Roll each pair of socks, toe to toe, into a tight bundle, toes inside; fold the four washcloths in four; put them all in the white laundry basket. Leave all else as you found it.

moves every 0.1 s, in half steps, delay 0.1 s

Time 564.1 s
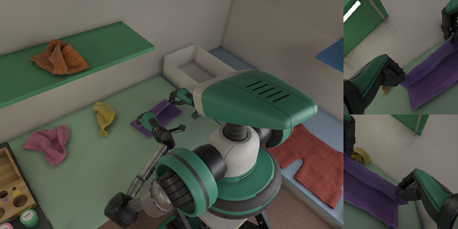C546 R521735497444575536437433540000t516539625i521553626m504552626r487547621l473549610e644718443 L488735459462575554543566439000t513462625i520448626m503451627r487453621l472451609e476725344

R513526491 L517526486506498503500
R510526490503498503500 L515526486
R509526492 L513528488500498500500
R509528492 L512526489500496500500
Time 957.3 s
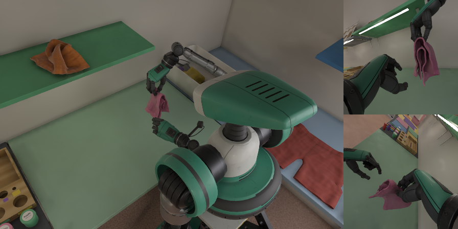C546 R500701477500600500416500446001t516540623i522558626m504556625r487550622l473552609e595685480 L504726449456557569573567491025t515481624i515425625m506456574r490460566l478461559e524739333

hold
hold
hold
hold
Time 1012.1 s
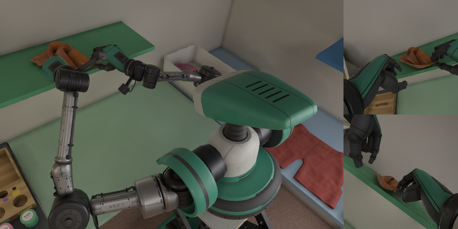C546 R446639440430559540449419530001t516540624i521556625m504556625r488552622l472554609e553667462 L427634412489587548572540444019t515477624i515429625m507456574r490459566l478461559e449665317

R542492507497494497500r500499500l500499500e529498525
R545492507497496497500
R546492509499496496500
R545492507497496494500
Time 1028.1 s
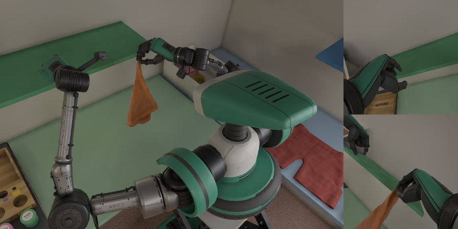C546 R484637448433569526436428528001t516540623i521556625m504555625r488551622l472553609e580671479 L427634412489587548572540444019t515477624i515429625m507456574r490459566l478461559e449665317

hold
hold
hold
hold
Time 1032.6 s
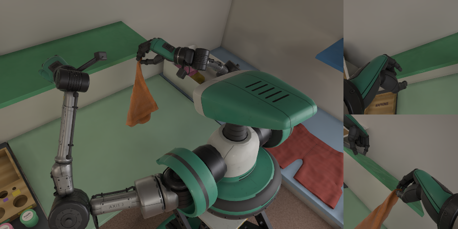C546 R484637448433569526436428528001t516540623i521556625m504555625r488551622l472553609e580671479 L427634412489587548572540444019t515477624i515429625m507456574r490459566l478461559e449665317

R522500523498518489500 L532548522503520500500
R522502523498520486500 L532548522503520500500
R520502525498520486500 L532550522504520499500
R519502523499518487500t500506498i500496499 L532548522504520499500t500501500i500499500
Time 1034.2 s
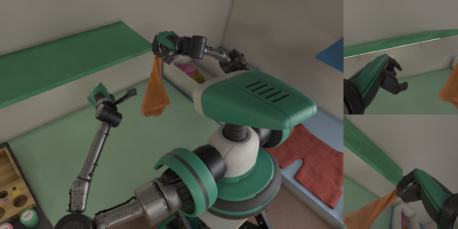C546 R499640466475587542440452563000t515540624i521555625m504555625r488550622l472552609e580655478 L455673433510577563568542439025t515481624i515426625m507456574r490459566l478461559e453674307

R512506516497514491500e506478497 L539544524506492489500
R511502517497514491500e504476496 L539542524508492488500i500499500
R509504516496514490500e507474496 L542542521509490486500
R509502516493514490500t501506498e507468493 L546540520510488485500t500501500
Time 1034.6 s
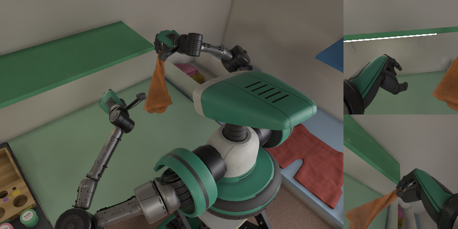C546 R502641469485589543444457570000t515540624i521555625m504555625r488550622l472552609e581650478 L463682439512572569574539446026t515481624i515425625m507456574r490459566l478461559e452682313

R511504515493514490500e512462492 L547540519512488483500
R509504516495514491500e514462492 L547542519511488482500
R509502516495514491500e510466490 L549542517509488483500
R509504516492516491500e510468490 L550542519510488485500t500501500i500499500
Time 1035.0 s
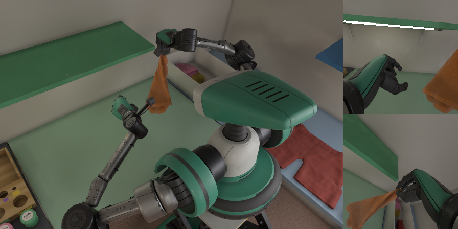C546 R504642473496592540449464578000t515540624i521555625m504555625r488550622l472552609e584643476 L473691443515564576583533456027t515482624i515424625m507456574r490459566l478461559e454693321

R509504516492516491500e509468489 L550540519512488483500
R509500516495514491500t501507498i499496499e510466488 L550538519512488483500
R511504515495514491500t501506498e508470488 L552542517512488483500
R511502515493514493500e503476489 L546536517510490485500
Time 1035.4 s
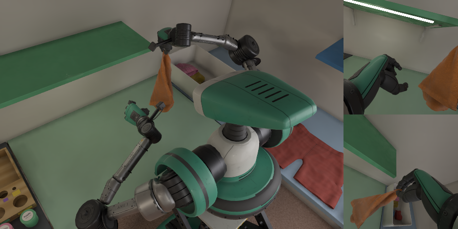C546 R506644476506593535456471585000t515540624i521555625m504555625r488550622l472552609e586636474 L484699448515555582590526466028t515483624i515423625m507456574r490459566l478461559e459708330

R505500509496508496500e502486493 L529522511506494492500
Rm500499500
hold
hold
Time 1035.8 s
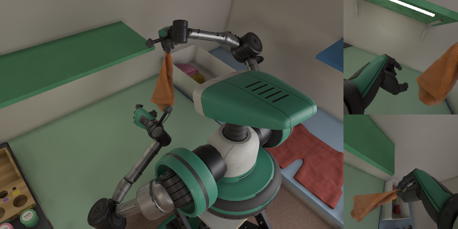C546 R508644478512594531460475588000t514539624i521555625m504555625r488550622l472552609e586632472 L491704450514550585594521472028t515483624i515423625m507456574r490459566l478461559e465715334

R501500499i500496499m500499499
hold
L500500500
hold
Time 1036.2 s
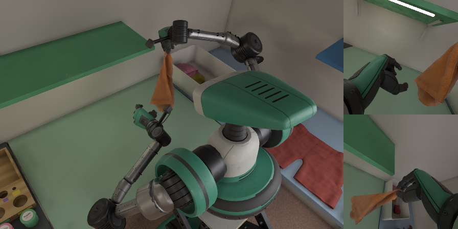C546 R508644478512594532460475588000t514539624i521554625m504555625r488550622l472552609e586633472 L490704450515550585593521472028t515483624i515423625m507456574r490459566l478461559e464715334

hold
hold
hold
hold
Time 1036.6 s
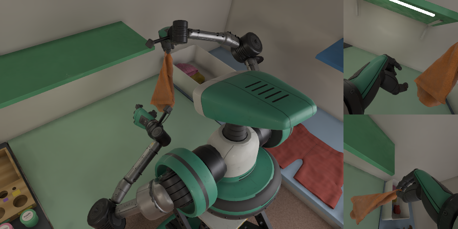C546 R508644478512594532460475588000t514539624i521554625m504555625r488550622l472552609e586633472 L490704450515550585593521471028t515483624i515423625m507456574r490459566l478461559e464715334

hold
hold
hold
hold
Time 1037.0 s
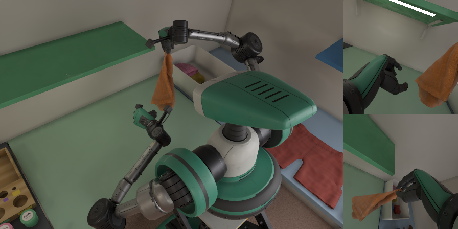C546 R508644478512594532460475588000t514539624i521554625m504555625r488550622l472552609e586633472 L490704450515550585593521471028t515483624i515423625m507456574r490459566l478461559e464715334

hold
hold
hold
hold
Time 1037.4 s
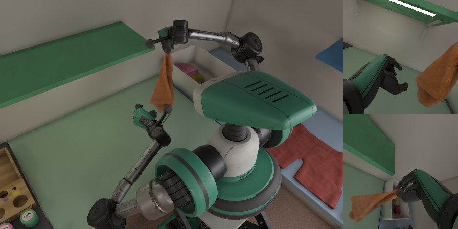C546 R508644478512594532460475588000t514539624i521554625m504555625r488550622l472552609e586633472 L490704450515550585593521471028t515483624i515423625m507456574r490459566l478461559e464715334

hold
hold
hold
hold
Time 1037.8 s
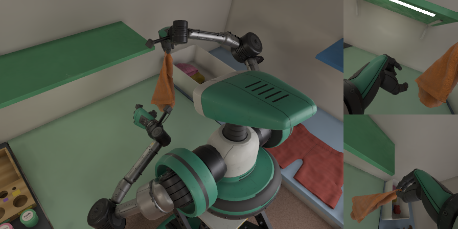C546 R508644478512594532460475588000t514539624i521554625m504555625r488550622l472552609e586633472 L490704450515550585593521471028t515483624i515423625m507456574r490459566l478461559e464715334

hold
hold
hold
hold
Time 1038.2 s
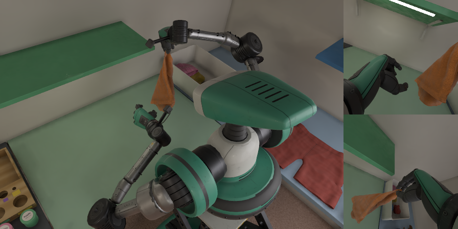C546 R508644478512594532460475588000t514539624i521554625m504555625r488550622l472552609e586633472 L490704450515550585593521471028t515483624i515423625m507456574r490459566l478461559e464715334

hold
hold
hold
hold
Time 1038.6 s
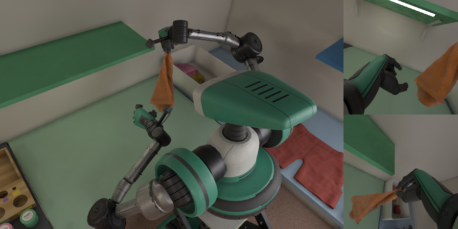C546 R508644478512594532460475588000t514539624i521554625m504555625r488550622l472552609e586633472 L490704450515550585593521471028t515483624i515423625m507456574r490459566l478461559e464715334

hold
hold
hold
hold
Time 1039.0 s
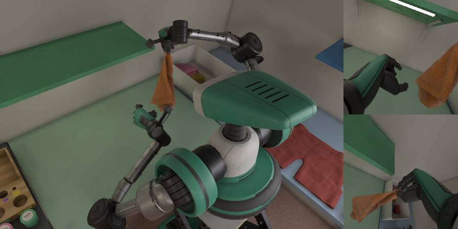C546 R508644478512594532460475588000t514539624i521554625m504555625r488550622l472552609e586633472 L490704450515550585593521471028t515483624i515423625m507456574r490459566l478461559e464715334

R501500504500508500500e497490494 L511500500504494496500
R501500510501514501500e498480489 L523502501509490495500
R501498510501518501500e498476486 L530502502509488495500
R503498509500518503500e498478486 L530502502509488495500
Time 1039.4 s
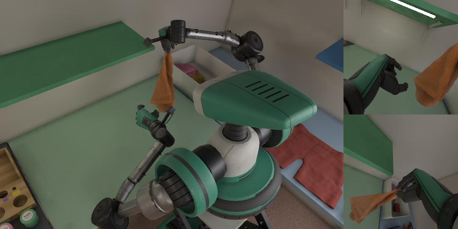C546 R508644480513594531467475591000t514539624i521554625m504555625r488550622l472552609e586631471 L493705450512546588595520477028t515483624i515423625m507456574r490459566l478461559e467718336

R503498509501518504500e498480486 L528500501509488495500
R501500510503516503500e499482487 L528502501509488495500t500499500
R502500511501516501500e498480486 L530502502509488495500t500500501
R504498510500518503500e496480484 L530500502512488495500
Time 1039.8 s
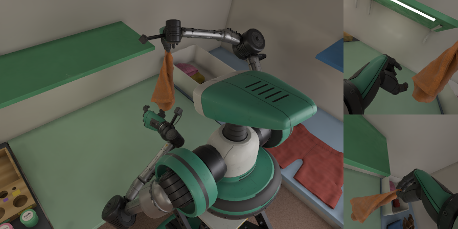C546 R508644482515594530479473594000t514539624i521554625m504555625r488550622l472552609e586626468 L499705451505540591598517487028t515483624i515423625m507456574r490459566l478461559e474724341

R503500509500518503500e493482484 L530502502510488493500
R501498510503518503500t502507498e492484486 L528502504509488495500t500499500
R501498510503518503500e492482483 L525500507509488495500i500501500
R502500511501518501500e492484483 L525502509509488495500
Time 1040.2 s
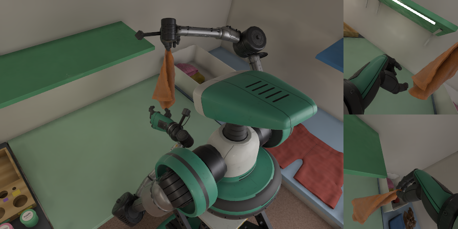C546 R509644484517594529492472596000t514539624i521554625m504555625r488550622l472552609e584622465 L505705452498533594599514497028t515483625i515423625m507456574r490459566l478461559e481728347

R501500510501516501500e491486484 L527502511509488495500
R501498510501516504500e491486484 L526502514510488496500
R503498509501518504500e491486484 L526504514510486496500
R504500510501518501500e488488484 L526504514509488495500
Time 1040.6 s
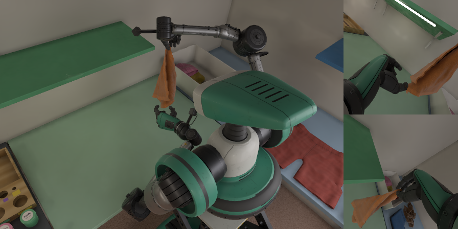C546 R509644486519595527505472596000t514539624i521554625m504555625r488550622l472552609e583619462 L510705455491527596599511507027t515482625i515424625m507456574r490459566l478461559e489732353

R502498511501518501500e489488483 L525502512510488493500
R501500510501516501500e488490484 L525504512510488493500t500499500
R501500510503516503500e488490484 L524502514509488495500i500501500
R503498509501516504500e488490484 L524502514507490496500
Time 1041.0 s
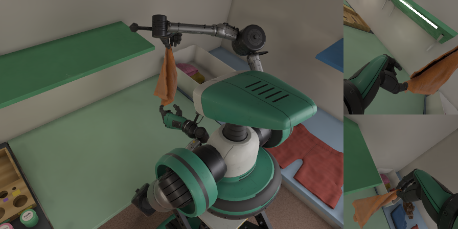C546 R510644488521594525518471594000t514539624i521554625m504555625r488550622l472552609e580617458 L515706458483520596598505517026t515482625i515424625m507456574r490459566l478461559e497733359

R503498506500510503500e493494490 L515502508506494497500
R501498501500504500500
hold
hold
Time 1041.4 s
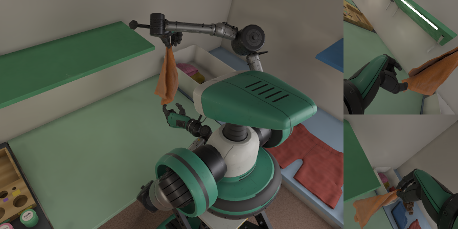C546 R510644489521595524524471593000t513539624i521554625m504555625r488550622l472552609e579615456 L518706459479517596598503521026t515481625i515425625m507456574r490459566l478461559e501734362

L500498500
R500500500
hold
hold
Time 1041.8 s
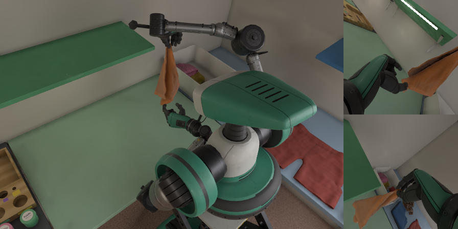C546 R510644489521595524524471593000t513539624i521554625m504555625r488550622l472552609e579615456 L518706459479517596598503520026t515481625i515425625m507456574r490459566l478461559e501734362

hold
hold
hold
hold
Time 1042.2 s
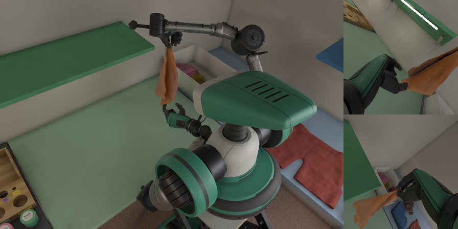C546 R510644489521595524524471593000t513539624i521554625m504555625r488550622l472552609e579615456 L517706459479517596598503520026t515481625i515425625m507456574r490459566l478461559e501734362

hold
hold
hold
hold
hold
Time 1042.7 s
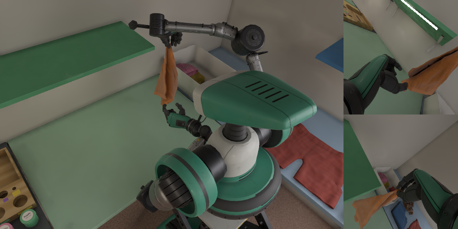C546 R510644489521595524524471593000t513539624i521554625m504555625r488550622l472552609e579615456 L517706459479517596598503520026t515481625i515425625m507456574r490459566l478461559e501734362

hold
hold
hold
hold
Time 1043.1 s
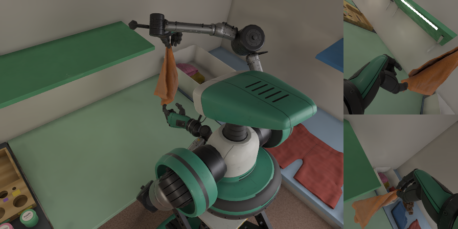C546 R510644489521595524524471593000t513539624i521554625m504555625r488550622l472552609e579615456 L517706459479517596598503520026t515481625i515425625m507456574r490459566l478461559e501734362

hold
hold
hold
hold
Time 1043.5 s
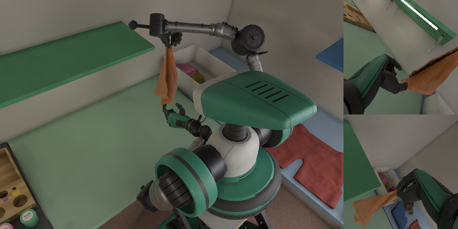C546 R510644489521595524524471593000t513539624i521554625m504555625r488550622l472552609e579615456 L517706459479517596598503520026t515481625i515425625m507456574r490459566l478461559e501734362

hold
hold
hold
hold
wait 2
